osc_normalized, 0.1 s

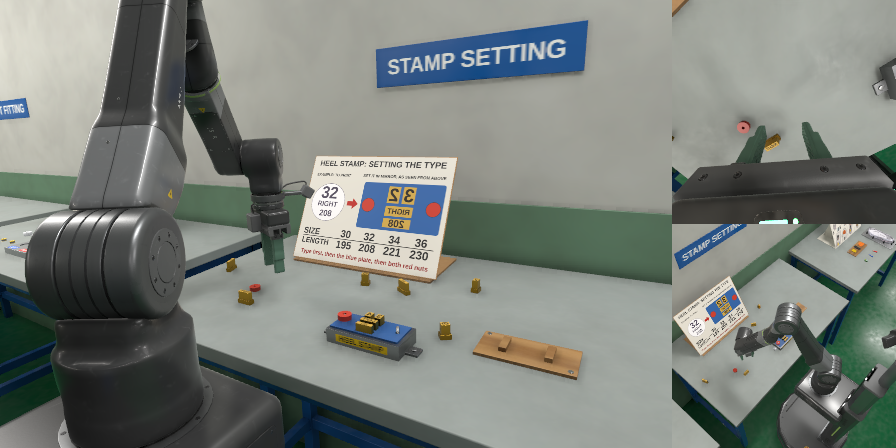R 488 167 88, 0 -1 -100, -47 -88 1, 51. Base. Camera -179 -455 392, 80 55 -24, 55 -83 -5

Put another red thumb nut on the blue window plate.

[0.031, 0.118, -0.017, -0.001, -0.006, 0.161, 0.08, 0.000, 0.000, 0.000]
